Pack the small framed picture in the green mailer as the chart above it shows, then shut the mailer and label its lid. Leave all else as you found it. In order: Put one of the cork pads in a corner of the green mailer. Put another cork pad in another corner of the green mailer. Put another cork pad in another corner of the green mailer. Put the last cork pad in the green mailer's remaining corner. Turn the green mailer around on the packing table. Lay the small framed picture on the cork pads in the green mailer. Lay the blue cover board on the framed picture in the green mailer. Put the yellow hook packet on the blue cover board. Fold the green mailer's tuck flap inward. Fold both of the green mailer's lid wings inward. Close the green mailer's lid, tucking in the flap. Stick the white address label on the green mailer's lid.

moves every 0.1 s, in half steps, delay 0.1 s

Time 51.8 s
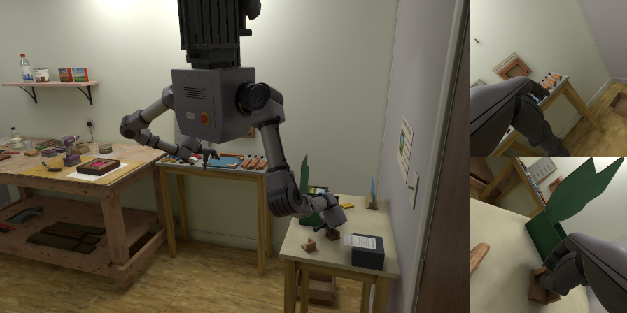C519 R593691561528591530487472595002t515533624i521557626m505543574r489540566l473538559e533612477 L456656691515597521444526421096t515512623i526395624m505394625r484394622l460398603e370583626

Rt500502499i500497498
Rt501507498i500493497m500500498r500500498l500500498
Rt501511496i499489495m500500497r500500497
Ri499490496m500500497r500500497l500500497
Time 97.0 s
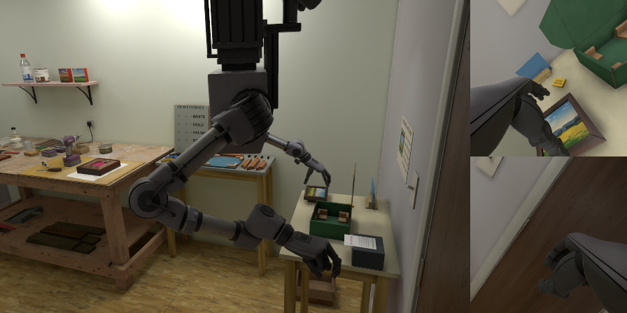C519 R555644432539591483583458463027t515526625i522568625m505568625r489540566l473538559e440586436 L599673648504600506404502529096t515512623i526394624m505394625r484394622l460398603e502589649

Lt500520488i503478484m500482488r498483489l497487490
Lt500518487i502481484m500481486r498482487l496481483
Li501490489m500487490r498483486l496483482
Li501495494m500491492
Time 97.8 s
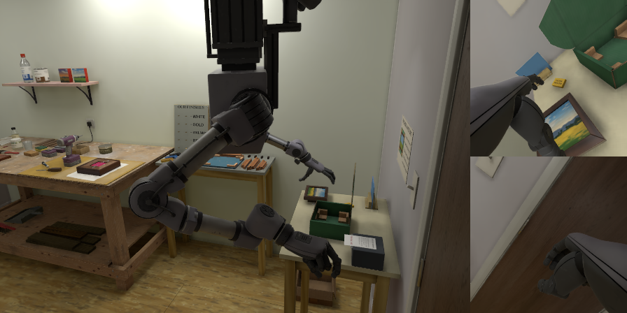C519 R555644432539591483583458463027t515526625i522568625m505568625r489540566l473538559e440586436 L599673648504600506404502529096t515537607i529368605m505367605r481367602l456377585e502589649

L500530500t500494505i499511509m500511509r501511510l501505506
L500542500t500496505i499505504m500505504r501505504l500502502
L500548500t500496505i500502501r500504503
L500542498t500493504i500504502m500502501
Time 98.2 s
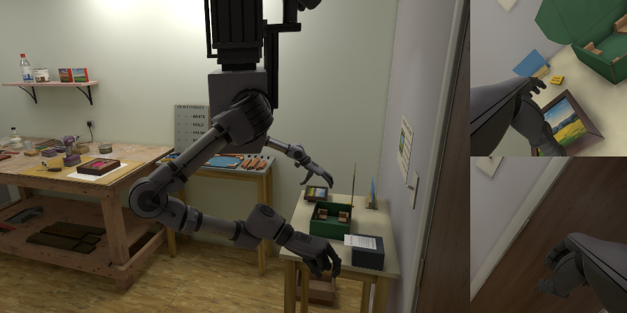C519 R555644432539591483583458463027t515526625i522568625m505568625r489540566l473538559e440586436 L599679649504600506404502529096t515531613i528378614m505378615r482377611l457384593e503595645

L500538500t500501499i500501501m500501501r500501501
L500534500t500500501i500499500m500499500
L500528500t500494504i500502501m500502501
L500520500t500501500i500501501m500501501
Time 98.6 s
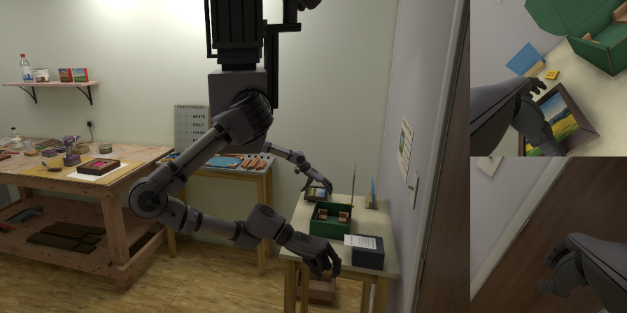C519 R555644432539591483583458463027t515526625i522568625m505568625r489540566l473538559e440586436 L599688648504600506404502529096t515528615i528379614m505378616r482379612l457385593e505602639

L500512500t500499500i500502501
Lt500503498i500499500m500499500
Lt500502499
Lt500499500i500501501m500502501r500502501l500502502
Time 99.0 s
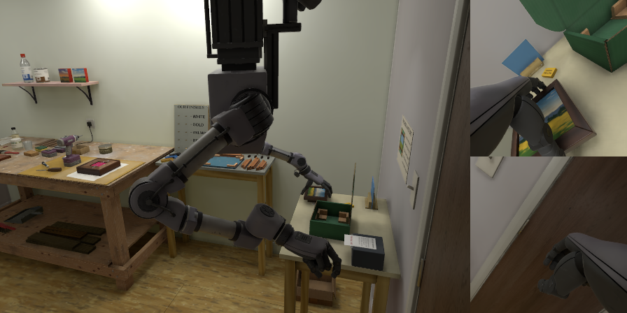C519 R555644432539591483583458463027t515526625i522568625m505568625r489540566l473538559e440586436 L599691648504600506404502529096t515526617i528381615m505379616r482379612l457385593e505604637

Lt500494502i499505504m500506504r501505504l501505504
Lt500495502i499506504l501505504
Lt500495502i499506504m500505504r501505503l501505504
Lt500496502i500501500m500505503r501506503l501505503
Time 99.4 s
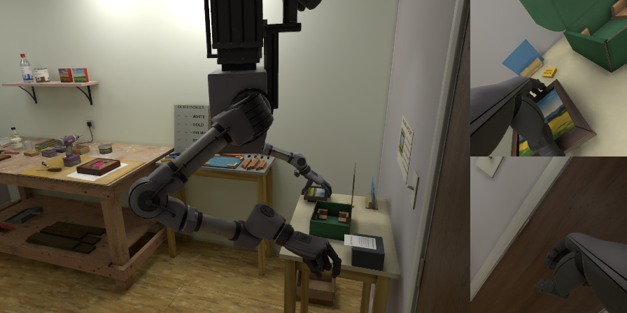C519 R555644432539591483583458463027t515526625i522568625m505568625r489540566l473538559e440586436 L599691648504600506404502529096t515522618i527384618m505384620r483383615l458389597e505604637

Lt500501499m500506503r501505503l501505503
Lm500506503r500504503l501505503
Lt500490504i499508504m500503501r500501500
Lt500474507i499515505m500505500r500503501
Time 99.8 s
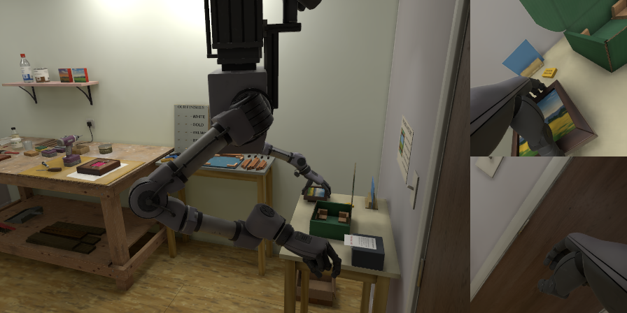C519 R555644432539591483583458463027t515526625i522568625m505568625r489540566l473538559e440586436 L599691648504600506404502529096t515523617i527385618m505388623r483388619l460395601e505604637

Lt500462508i499519506m500509500r500504501
L500502500i499518505m500510501
Lt501464505i499521506m500513502r500505502l500501501
Lt502465505i499521506
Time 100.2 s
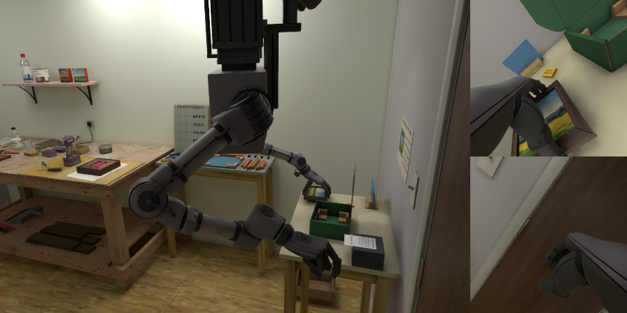C519 R555644432539591483583458463027t515526625i522568625m505568625r489540566l473538559e440586436 L599691648503600506404501529096t514518619i527387620m505388622r483387618l460397602e505604637

Li499521506
hold
Lt502467505i498523507m500515503r500507502
L500496500
L500486500
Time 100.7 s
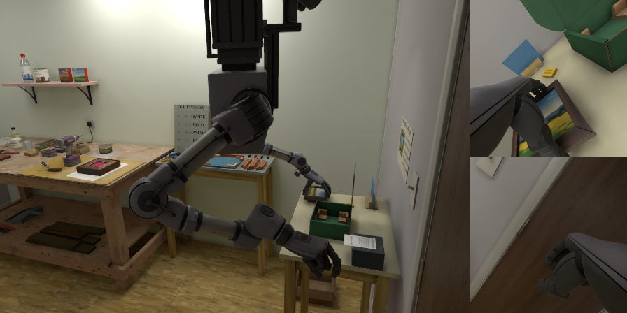C519 R555644432539591483583458463027t515526625i522568625m505568625r489540566l473538559e440586436 L599691649503600506404501529096t515517620i527385619m505387622r483386618l460398603e506604637

L500466498
L501448494
L501434474
L499430450500502500500t499468504i498526507r500507502
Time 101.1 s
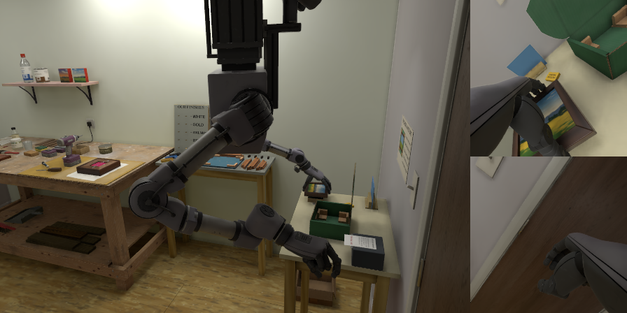C519 R555644432539591483583458463027t515526625i522568625m505568625r489540566l473538559e440586436 L599683647503600506404501529096t516516621i527385619m505386622r483386618l460398603e503600641

L496442426
L496456410500504500500
L497468400
L497474400500504498500
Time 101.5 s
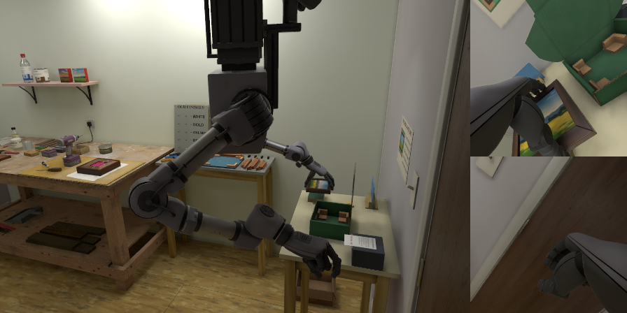C519 R555644432539591483583458463027t515526625i522568625m505568625r489540566l473538559e440586436 L598672631503600507405501531096t516516621i527385619m505386622r483386618l460398603e498597643

L497478402t498469504i498526507
L497480400498502500500
L497482400498504500500
L497484398500504500500
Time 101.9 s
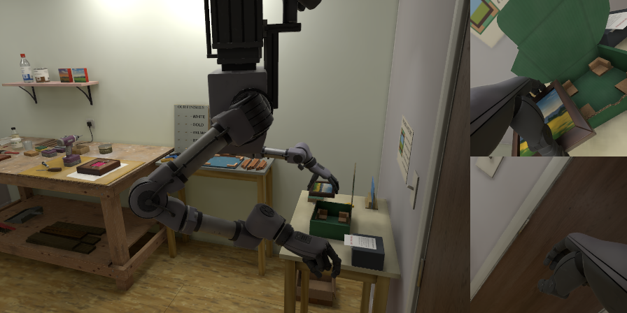C519 R555644432539591483583458463027t515526625i522568625m505568625r489540566l473538559e440586436 L598667610504600506405502532096t515516621i527385619m505386622r483386618l460398603e493609627

L497488398
L497490396500502500500
L496500408500504500500
L497510420
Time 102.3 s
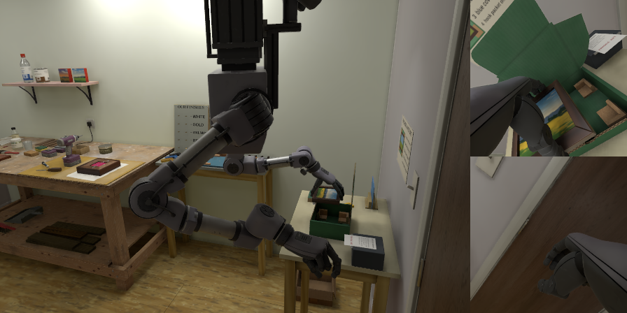C519 R555643432539591482583458463027t515526625i522568625m505568625r489540566l473538559e440586437 L597665588504600506406502534096t515516621i527385619m505386622r483386618l460398603e492623597

L498526442
L500536462500502500500
L498526484
Lt500470504i498527507
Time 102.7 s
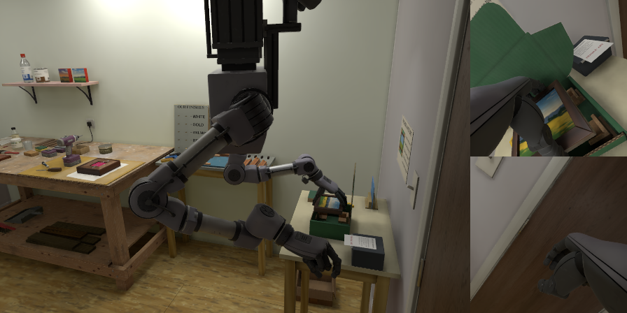C519 R555644432539591483583458463027t515526625i522568625m505568625r489540566l473538559e440586436 L596671577504600506407502536096t515516621i527385619m505386622r483386618l460398603e493625576

hold
hold
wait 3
L502498502
hold
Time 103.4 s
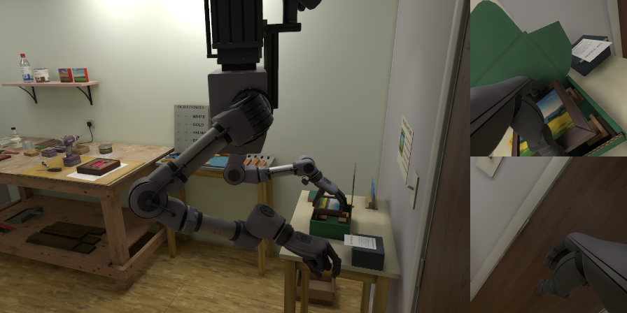C519 R555644432539591483583458463027t515526625i522568625m505568625r489540566l473538559e440586436 L596671577504600506407502536096t515516621i527385619m505386622r483386618l460398603e493625575

hold
hold
L502510500t500471504i498527507m500517502
L506524497500500502500
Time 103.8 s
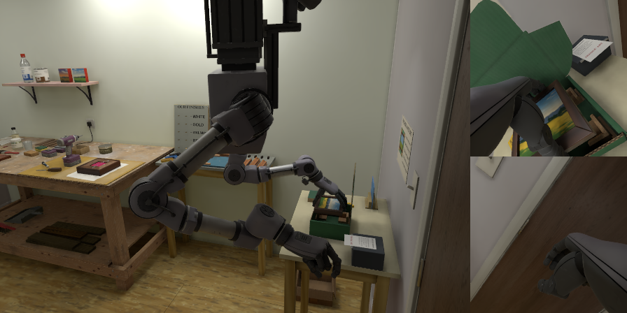C519 R555644432539591483583458463027t515526625i522568625m505568625r489540566l473538559e440586436 L596671577504600506407502536096t515516621i527385619m505386622r483386618l460398603e493625575

L510536495
L512542495
L510544495
L508540497
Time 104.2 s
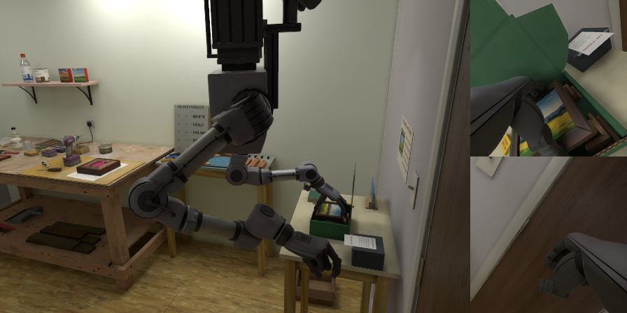C519 R555644432539591483583458463027t515526625i522568625m505568625r489540566l473538559e440586436 L598680576503600506407501536096t515516621i527385619m505387622r483386618l460398603e495625575

L504532498
L500524500
L500520500t500472504i498528507
L502518500
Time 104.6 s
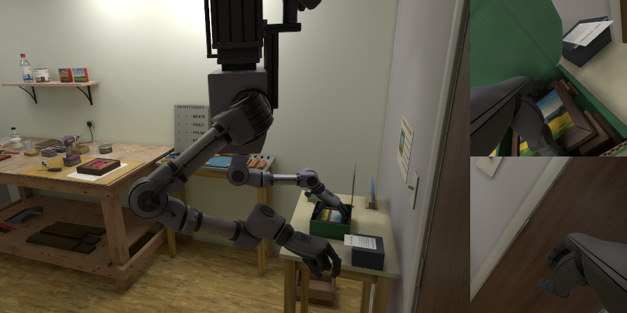C519 R555644432539591483583458463027t515526625i522568625m505568625r489540566l473538559e440586436 L599686576503600506407501536096t515516621i527385619m505387622r483386618l460398603e497626575

L502516500
L500516500
L500516502
L500516500
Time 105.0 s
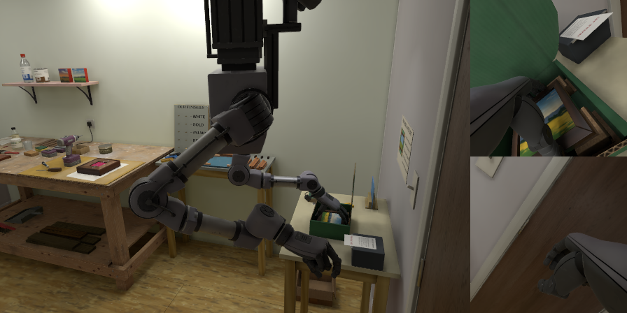C519 R555644432539591483583458463027t515526625i522568625m505568625r489540566l473538559e440586436 L599690576503600506407501536096t515517620i527385619m505387622r483386618l460398603e497626575

L500512500
L500510500t499480504i499521507m500512503r500506502
Lt500493502i500507503m500504501r500502501
Lt500500499i500500499m500499500r500499500
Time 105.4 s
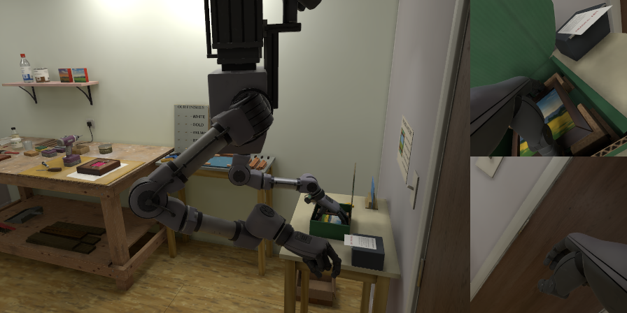C519 R555644432539591483583458463027t515526625i522568625m505568625r489540566l473538559e440586436 L599693576503600506407501536096t515517620i527385619m505386623r483386618l460398603e498626575

Lt500500499m500499499r500499499l500499499
Lt500500499i500500499r500499499
Lt500501500i500499500m500499499r500499499l500498499
Lt500503499i500497499m500497498r500497498l499496498
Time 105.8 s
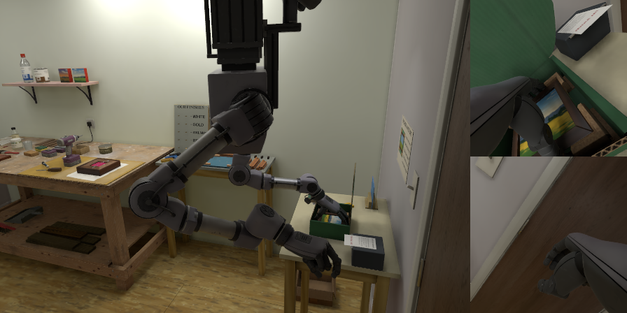C519 R555644432539591483583458463027t515526625i522568625m505568625r489540566l473538559e440586436 L599693576503600506407501536096t516518619i527383617m505385621r483385617l460397602e498626575

Lt500504499i500496498m500496497r500496497l499496498
L500500500500500502500i500498498m500497498r500498499
Lt500502499i500500499m500498498l499498498
Lt500502499i500502501m500498498
